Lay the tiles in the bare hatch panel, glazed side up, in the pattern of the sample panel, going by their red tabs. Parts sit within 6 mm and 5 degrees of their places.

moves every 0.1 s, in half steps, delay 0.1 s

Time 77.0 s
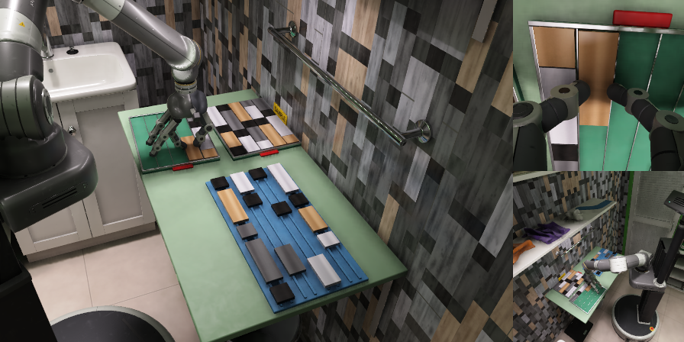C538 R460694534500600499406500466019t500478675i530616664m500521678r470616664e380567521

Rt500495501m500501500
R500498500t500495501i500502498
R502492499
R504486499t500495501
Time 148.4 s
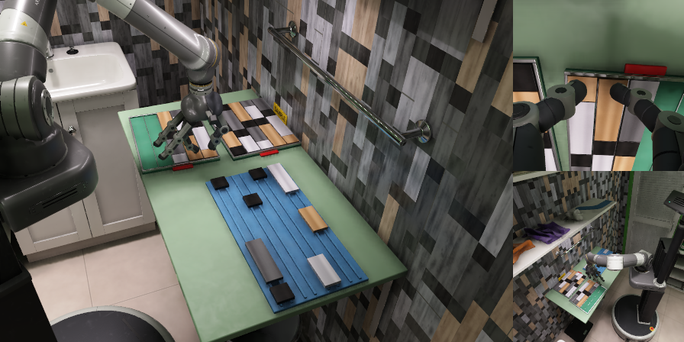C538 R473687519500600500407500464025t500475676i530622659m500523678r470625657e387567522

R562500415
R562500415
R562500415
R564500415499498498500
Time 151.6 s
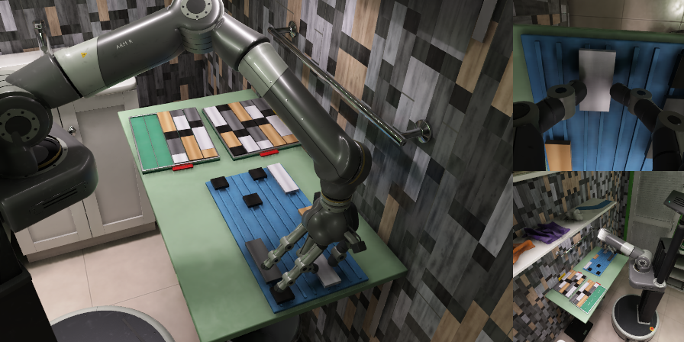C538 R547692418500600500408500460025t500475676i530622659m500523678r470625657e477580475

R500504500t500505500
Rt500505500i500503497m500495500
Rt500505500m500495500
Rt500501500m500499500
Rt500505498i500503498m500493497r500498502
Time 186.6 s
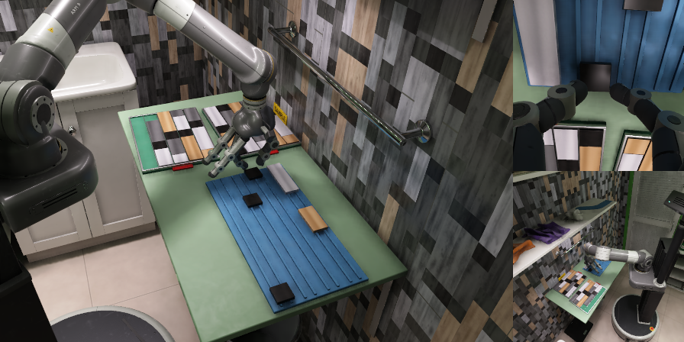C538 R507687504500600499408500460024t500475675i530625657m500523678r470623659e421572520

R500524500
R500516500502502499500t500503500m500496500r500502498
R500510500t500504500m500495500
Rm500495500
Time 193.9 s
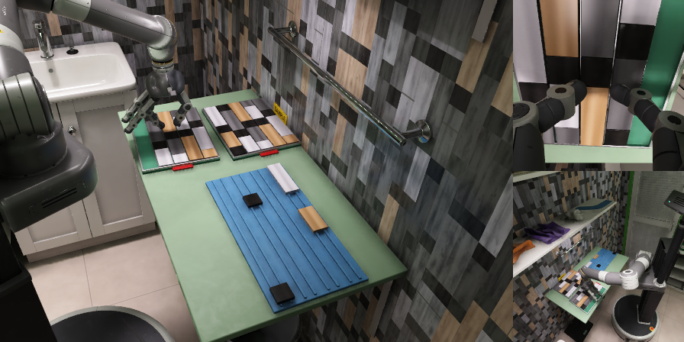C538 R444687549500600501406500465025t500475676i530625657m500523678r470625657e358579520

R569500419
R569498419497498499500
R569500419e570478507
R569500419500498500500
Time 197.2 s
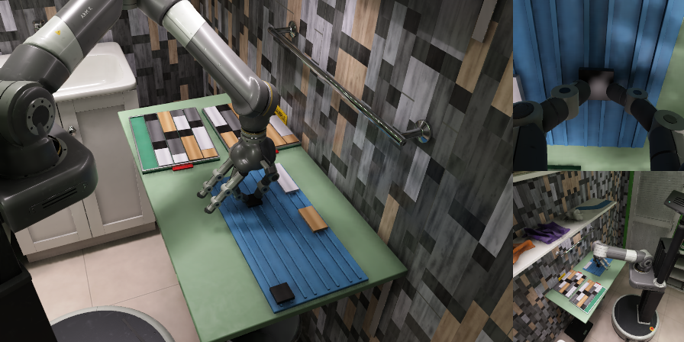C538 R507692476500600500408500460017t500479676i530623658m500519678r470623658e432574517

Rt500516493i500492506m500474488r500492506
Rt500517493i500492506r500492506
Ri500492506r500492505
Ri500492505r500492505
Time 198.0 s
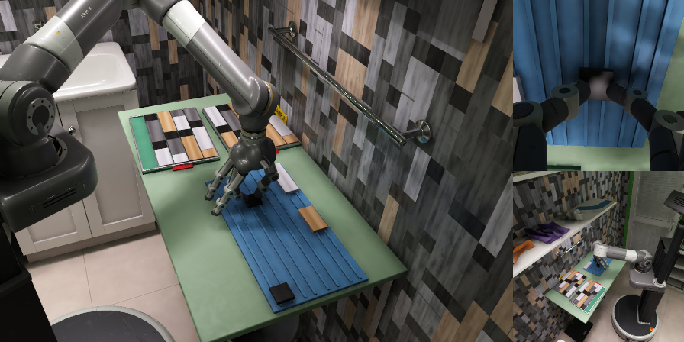C538 R507692476500600500408500460017t500479676i530607671m500519678r470604672e432574517

Rt500504498i500511493m500493497r500515490
Rt500498500i500521484m500502500r500518488
Rt500497500m500503500r500516489
Rm500504500r500512490
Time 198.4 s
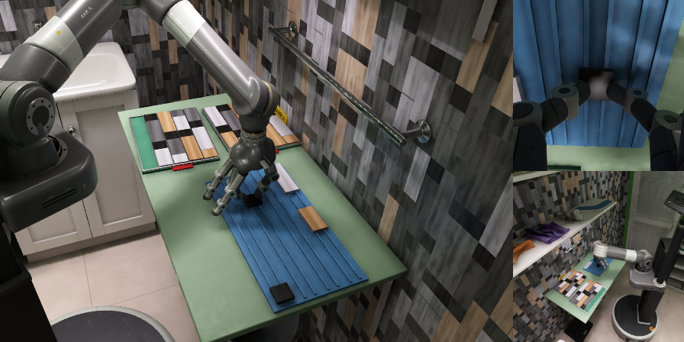C538 R507692476500600500408500460017t500478675i530610669m500519678r470613666e432574517

Rt500500501i500510492m500498499r500507494
Rt500506499i500506495m500489497r500500499
Rt500511496i500500499m500481493r500497503
Rt500512495i500494505m500480492r500494505
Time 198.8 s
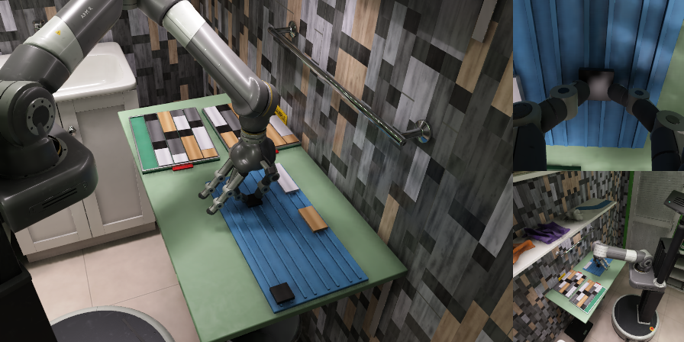C538 R507692476500600500408500460018t500478675i530620661m500520677r470620661e432574517

Ri500492506r500493505
Ri500494504r500493505
Ri500495503r500494504
Ri500494504r500493504
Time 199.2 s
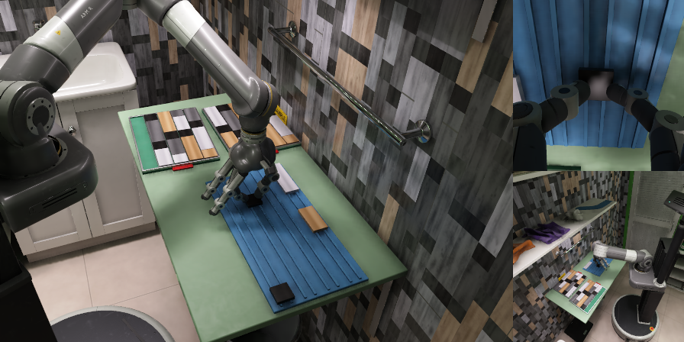C538 R507692476500600500408500460017t500478675i530612668m500519677r470612667e432574517

Ri500493504r500493504
Ri500493504r500493504
Rr500493504
Rt500512496i500497501r500494503
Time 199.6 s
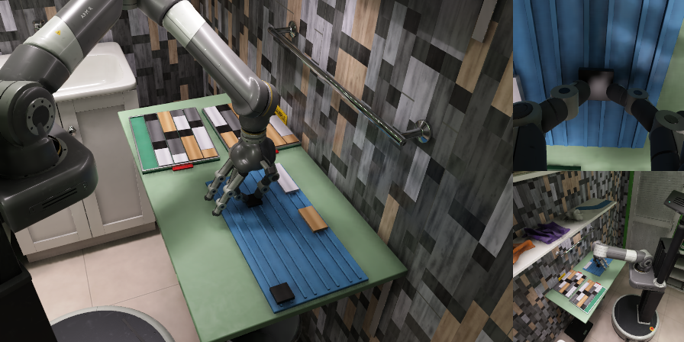C538 R507692476500600500408500460017t500478675i530604672m500519677r470605671e432574517

R500498500t500508497i500504497m500486495r500502499
R500494500t500502499i500515490m500496498r500515490
Rt500497500i500522485m500503500r500521486
Rt500496501i500518487m500504501r500519486
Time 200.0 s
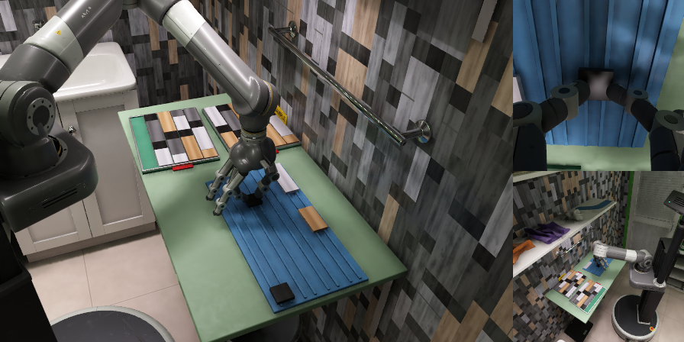C538 R507692476500600500408500460017t500478675i530606670m500519677r470605672e432573517

R500502500t500496501i500511491m500505501r500512490
Rt500503501m500498501r500506495
R500502500t500505500m500496500
Rm500495500
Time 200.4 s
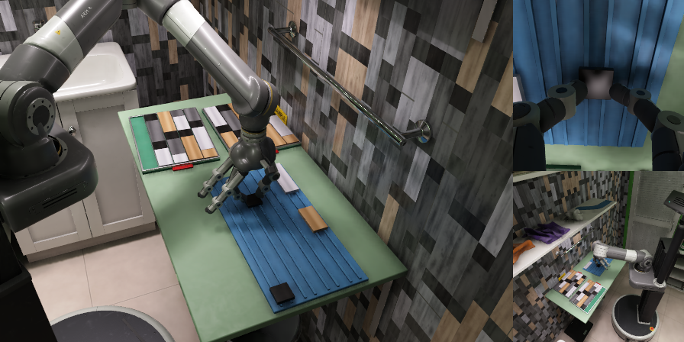C538 R507692476500600500408500460024t500475676i530622659m500523678r470623658e432573517

Rt500506500m500495500
Rt500502499m500497499
Rt500506497i500500499m500490496r500497503
Rt500510495i500496503m500484493r500493506
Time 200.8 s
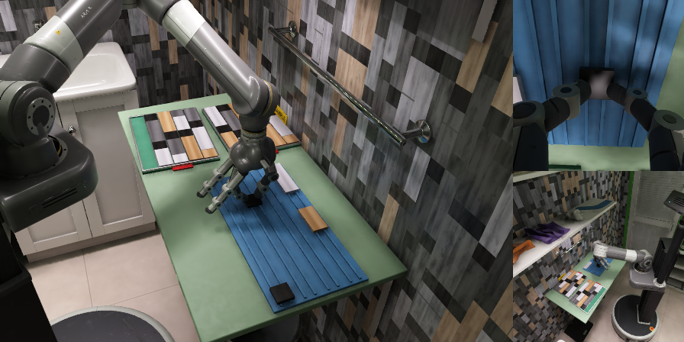C538 R507692476500600500408500460017t500479676i530622659m500520679r470625657e432573517

Rt500512495i500493506m500482492r500493506
Ri500493505r500492506
Ri500495504r500492506
R500502500i500496503r500492506
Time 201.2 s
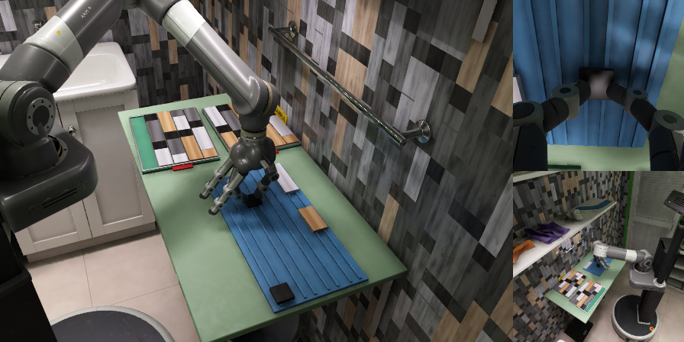C538 R507692476500600500408500460017t500479676i530613667m500519678r470616664e432574517

Ri500494504r500492505
Ri500496502r500492505
Ri500498501r500492505
R500504500i500498501r500492505
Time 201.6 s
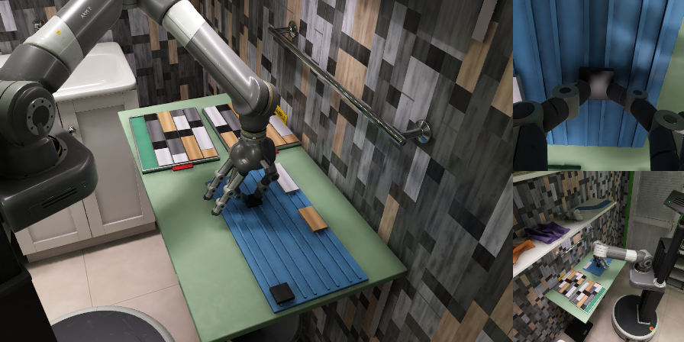C538 R507692476500600500408500460017t500479676i530606671m500519678r470607670e432574517

Ri500495503r500493504
hold
R500502500
hold
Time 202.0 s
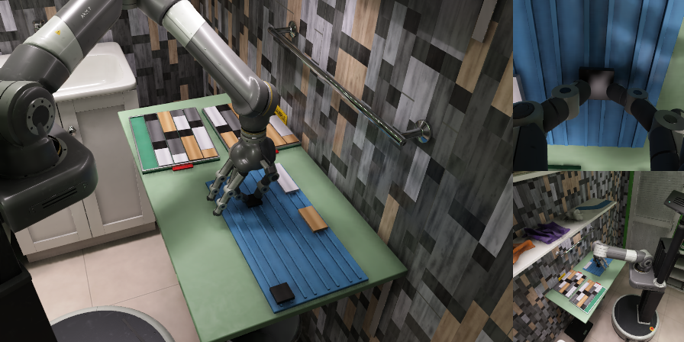C538 R507692476500600500408500460017t500479676i530602673m500519678r470599675e432574517

R500498500i500498501r500498500
R500492500
R498484501
R486480507i500498500r500497501
R471482514
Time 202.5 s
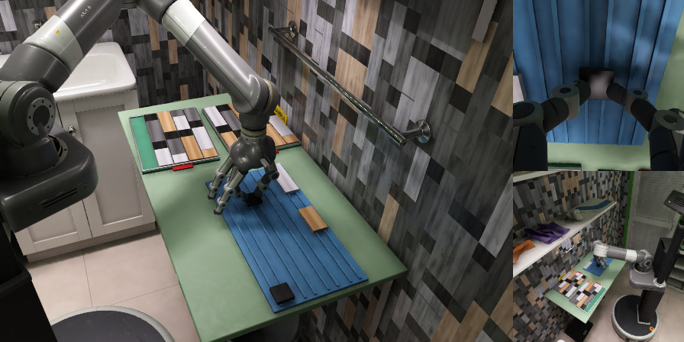C538 R506690476500600500408500461017t500479676i530601674m500519678r470597675e431572517

R453486525499502503500i500498501
R435490533i500496502
R419494541499502503500
R408498546499502503500
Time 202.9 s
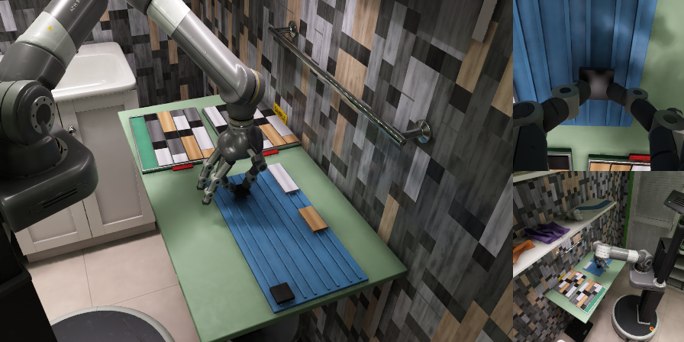C538 R496687481499600500408499461017t500479676i530598675m500519678r470595676e420568519

R407500549498502505500
R407500549
R406500547499502504500
R406500547499502504500
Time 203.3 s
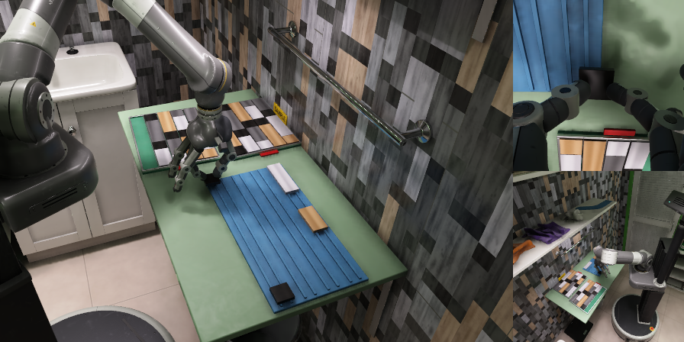C538 R476687492497600499407497463017t500479676i530595676m500519678r470595676e399565521

R406500547499502504500
R407502549499502504500
R407502549499502504500e405504482
R410502546498502505500
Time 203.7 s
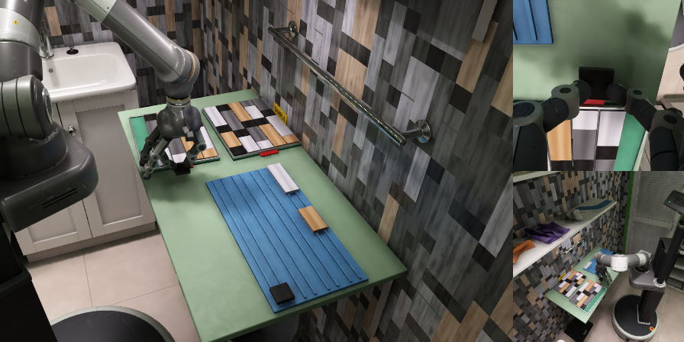C538 R455687502495600498407495464017t500479676i530595676m500519678r470595676e377564519

R419504541
R431506534
R453506525501502504500
R472506516
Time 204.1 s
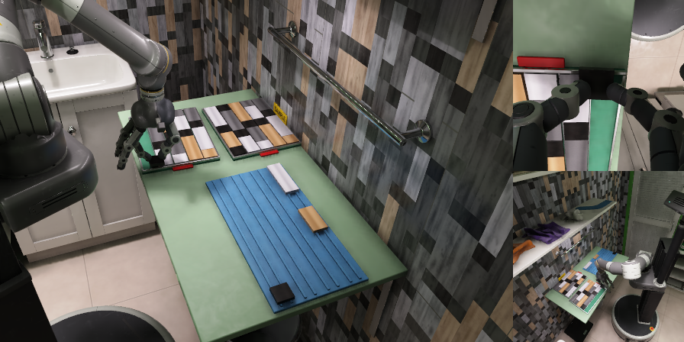C538 R436688511494600497406493465017t500479676i530595676m500519678r470595676e358566514

R488504508
R496500501
hold
hold
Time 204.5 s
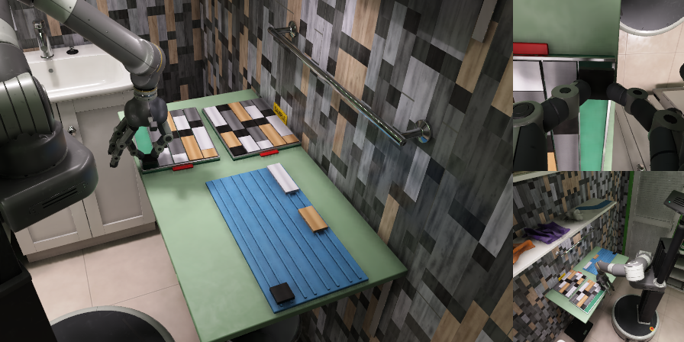C538 R432689514492600497406492466017t500479676i530595676m500519678r470595676e355566513

R500510500499498503500
R497520499
R499520498
R501512496
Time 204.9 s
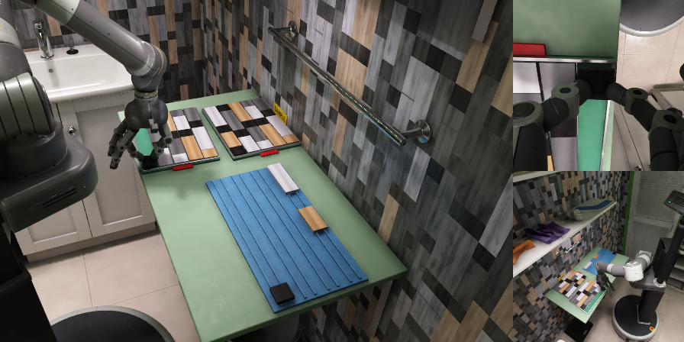C538 R432691514491600497407490465017t500479676i530595676m500519678r470595676e356567514

R503506497
R504504499499500498500
R501506497503500490500
R497506497506500485500m500482493
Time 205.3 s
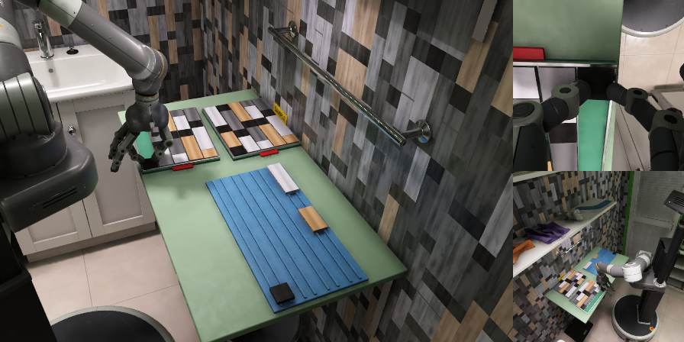C538 R433693513491600497407491466017t500479676i530595676m500519678r470595676e357568515

R494502496504500488500t500508497i500507496m500487495r500508496
R497502497502500493500t500501499i500517491m500496498r500520489
Rt500497500i500521487m500503500r500524486
Rt500496500i500519487m500504500r500520487
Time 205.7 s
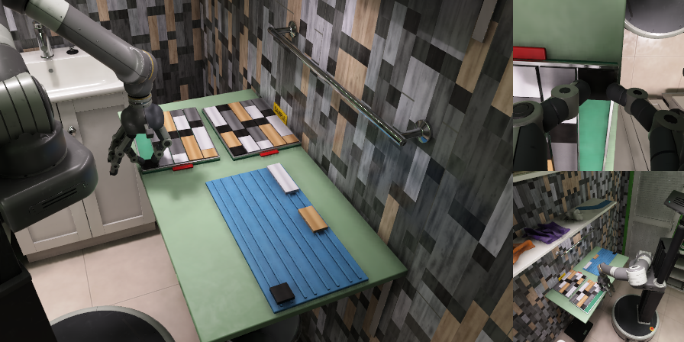C538 R432694513499600500406499466017t500479676i530601673m500519678r470601673e350570512

Rt500496500i500513490m500505501r500514489
Rt500496500i500510492m500503500
Rt500496500m500501500
R501492502
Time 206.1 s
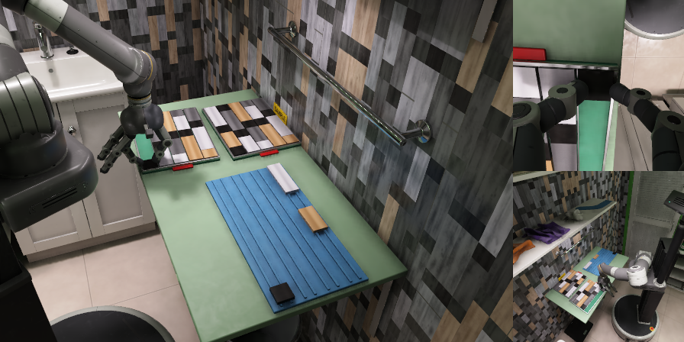C538 R432694513500600500406500465024t500476675i530621660m500523678r470623658e350570512

R504484499
R514478493i500501499
R527476486t500501500
R547480477
